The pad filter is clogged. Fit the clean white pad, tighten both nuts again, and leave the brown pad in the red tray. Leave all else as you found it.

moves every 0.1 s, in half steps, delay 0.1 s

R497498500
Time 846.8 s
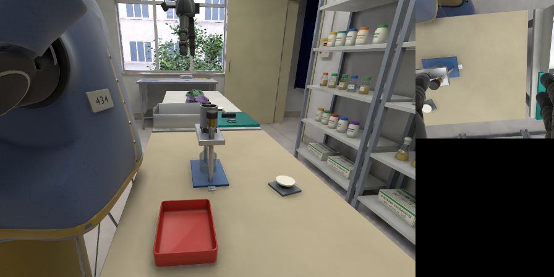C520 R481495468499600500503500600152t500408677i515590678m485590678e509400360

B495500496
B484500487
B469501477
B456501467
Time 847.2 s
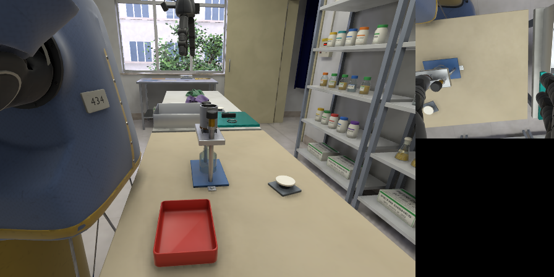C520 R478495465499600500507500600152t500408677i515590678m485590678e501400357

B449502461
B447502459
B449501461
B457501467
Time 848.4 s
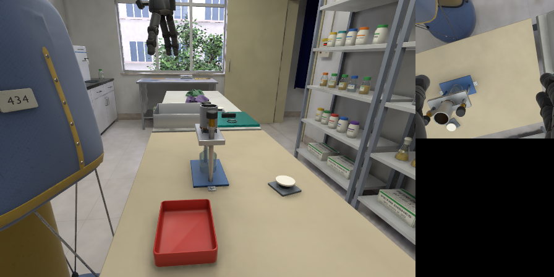C520 R461495456499600500523500597152t500408677i515590678m485590678e467401345

hold
R513506488500502500500t500502500i500498500m500498500e492490485
R532514476499504499500t500511500i500489500m500489500e483478472
R556524457499510499500t500512500i500488500m500488500e484474455
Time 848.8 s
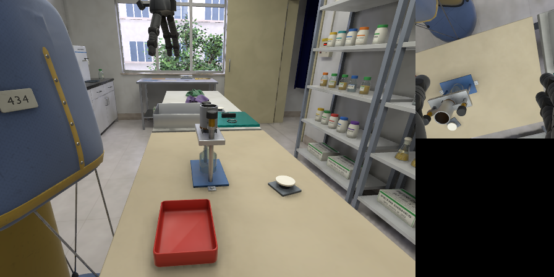C520 R465497453500600500524500597152t500411677i515587679m485587679e465398343

R574532444501516499500t500511499i500489499m500489499e506492444
R585540436503518500500t500508499i500490499m500490499e533516438
R590546435501520501500t500506500i500489500m500489500
R585552439500520500500t500506500i500488500m500488500
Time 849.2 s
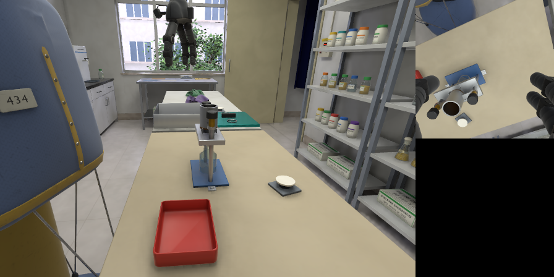C520 R483506440499600500537500593124t500425677i515572678m485572678e470400330

R576554444500518497500t500506500i500488500m500488500
R560552453500516497500t500507500i500488500m500488500e533532465
R547550465499512499500t500508500i500488500m500488500e527526476
R529544479499508499500t500508500i500488500m500488500
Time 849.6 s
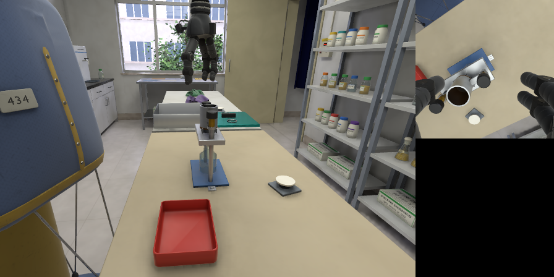C520 R497518430499600500548500588103t500432677i515558678m485558678e478407322

R515536489t500509500i500488500m500488500
R506520497500502497500t500509500i500488500m500488500
R500504500t500510500i500488500m500488500
Rt500510500i500488500m500488500
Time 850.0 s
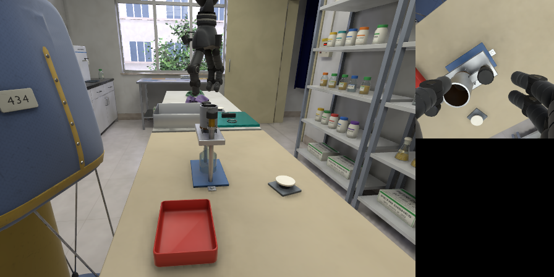C520 R500524428500600500550500587078t500443677i515544678m485544678e481410321

Rt500510500i500488500m500488500
Rt500511500i500488500m500488500
Rt500512500i500495500m500495500
Rt500512500i500495500m500495500
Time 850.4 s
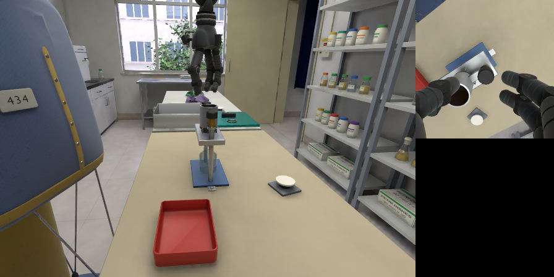C520 R500523428500600500550500587052t500456677i515531678m485531678e481410321

R496496501t500512500i500498500m500498500
Rt500502500
Rt500510497i500491498m500491498
Rt500502500i500499500m500499500
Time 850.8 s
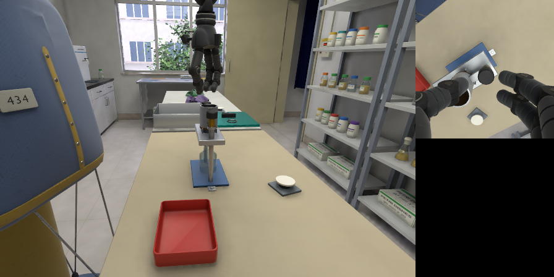C520 R499523428500600500550500587040t500465676i515528678m485528678e481410321

Rt500510498i500494499m500494499
R501506501500516500500t500502501i500503501m500503501
R506520503500544500500t500502500i500499500m500499500
R506532503500546500500t500499501i500503501m500503501
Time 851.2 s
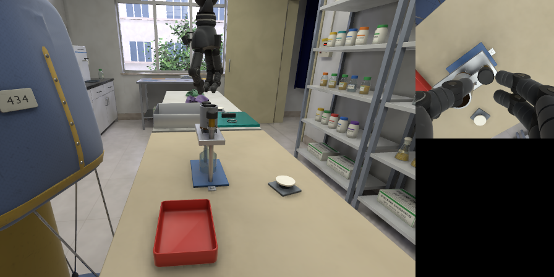C520 R500525428500600500563500578031t500471676i515525678m485525678e483413321

R501536501500524500500e520526504
R499528501500506500500
hold
R496500501
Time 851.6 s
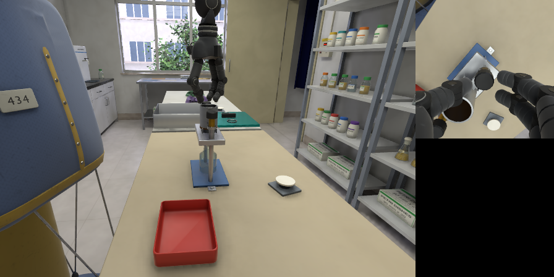C520 R501531428500600500571500571033t500471676i515527678m485527678e486417322

hold
hold
R499508501t500504500i500495500m500495500
R499516501
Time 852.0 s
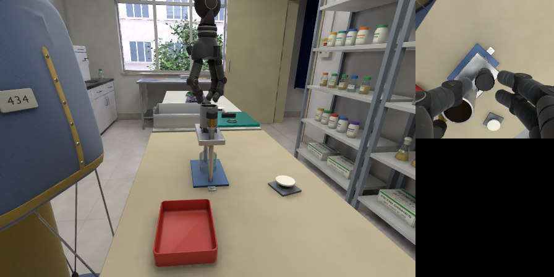C520 R500532428500600500570500571033t500471676i515527678m485527678e486417322

R499514501t500504500i500495500m500495500
R499506501t500504500i500495500m500495500
R499500501500496500500t500502499i500498499m500498499
R499500501500486500500t500505498i500497498m500497498
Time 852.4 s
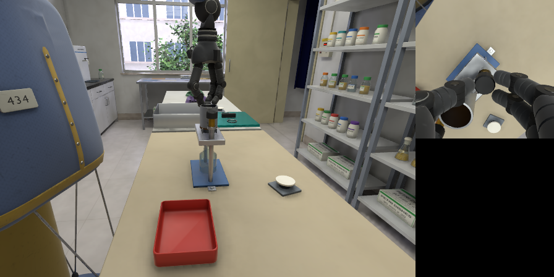C520 R500534428500600500569500572024t500475676i515521678m485521678e487418322

R500500503500454500500t500507498i500495498m500495498e490486504
R500500503500422500500t500508498i500495499
R499498501500406500500t500509498i500495499m500495499e476470506
R499498501500402500500i500495499
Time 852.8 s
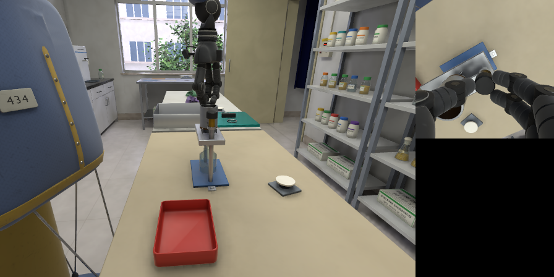C520 R500534428499600500526500597021t500476676i515520678m485519677e483413324

R499500501501402499500t500510497i500494498m500494498e473470509
R499500501501404499500t500510497i500493498m500493498
R497500503500402500500t500511497
R497500503500400500500t500512496i500492497m500492497e471470516
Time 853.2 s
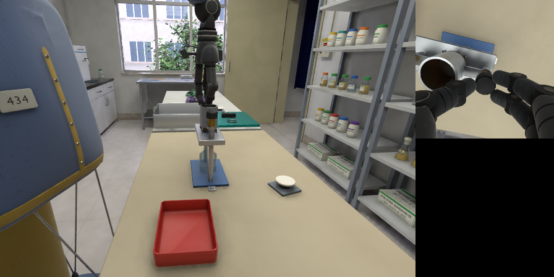C520 R501534428500600500453500588021t500476676i515520678m485519677e477407326

R497500503500398500500
R497500503500398500500t500513495i500491497m500491497e467468517
R499500501500400500500t500514495i500491497
R496500501500400500500t500515495i500490497m500490497
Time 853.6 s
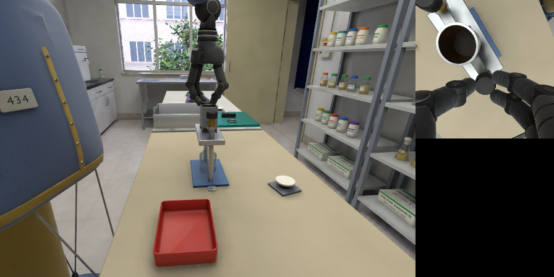C520 R501534428500600500405500531020t500477676i515520677m485519677e469399330

R496500501500398500500e464472519
R497500500500398500500t500516494i500489496m500489496
R496500501500398500500e464474522
R497500500500398500500t500517494i500488496m500488496
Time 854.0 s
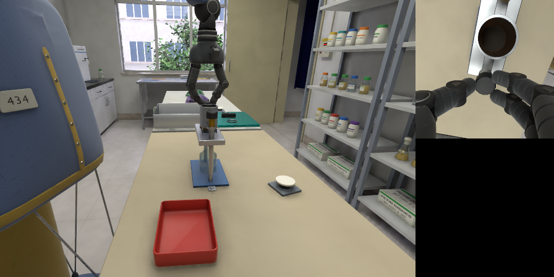C520 R501534428500600500411500455020t500477676i515519677m485519677e461393335

R497500500500398500500t500518493i500487496m500487496e462476526
R497502500500400500500
R497502500499400501500e463480531
R497502500499406501500
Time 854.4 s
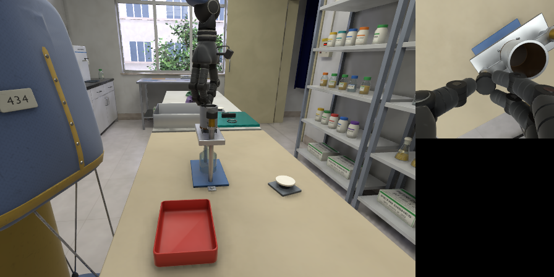C520 R500534428500600500468500405019t500477676i515519678m485519677e452387341

R497502500500414500500
R499502499500418500500t500517494e490496509
R499502499500418500500i500488496m500488496
R499502499500418500500t500516494e503502500
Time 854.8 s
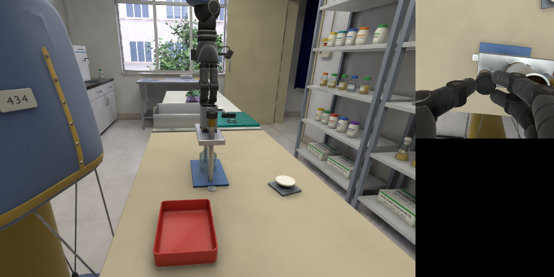C520 R500533428500600500532500405019t500477676i515519678m485519677e447385344

R499502501500418500500e506504500
R500502500500418500500i500489496m500489496e504504502
R500502500500418500500t500515494i500490496e504502502
R500502500500418500500m500490496e503502503
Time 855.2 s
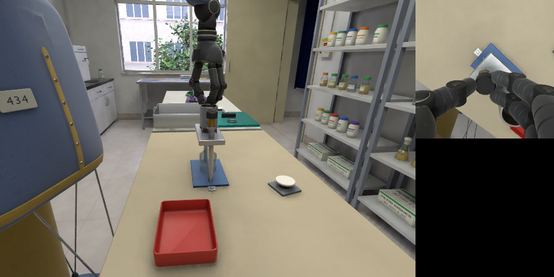C520 R500533428500600500582500442019t500477676i515519678m485519678e447385344

R500502500500420500500e506504500
R499502501499436499500
R499502501499466499500t500517494i500489496m500488496e500502506
Rt500518493i500488496
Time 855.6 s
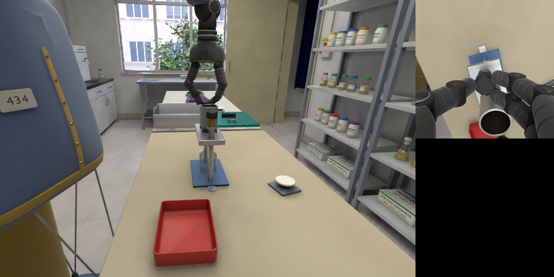C520 R500533428500600500599500484020t500477676i515519677m485519677e446385345

Rt500519493
R500502503500502500500
R500500503t500510497i500493498m500493498
R499494501t500501500i500499500m500499500e512504492
R499490501500508500500t500499500i500501500m500501500e522508480
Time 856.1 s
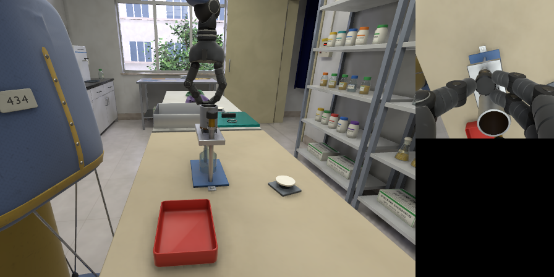C520 R500533428500600500599500485020t500476676i515519678m485519678e447385344

R500486503500522500500t500497500i500503500m500502500e527512473
R499486501500544500500t500496500i500504500m500504500e528512474
R497492500500574500500i500507500m500507500
R497496500499596499500
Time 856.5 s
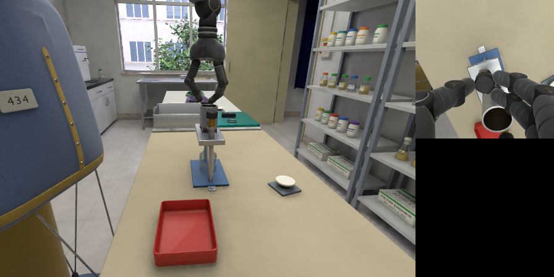C520 R501531428500600500592501460026t500473676i515522678m485522678e453388338

R499500501499602499500t500499500i500504500m500505500
R499498501500602500500
R499498501500602500500i500501500e539528475
R499498501499602499500
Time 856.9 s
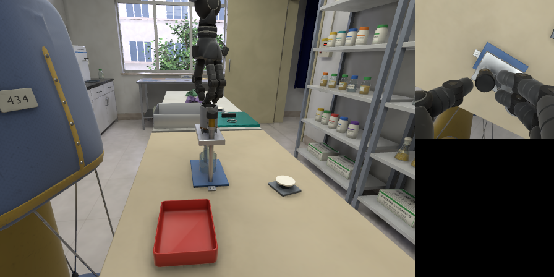C520 R501531428499600500538501407032t500472676i515527678m485527678e463394332

R497498503499602499500
R497498503500602500500
R499500501500602500500e536532483
R499500499500600500500
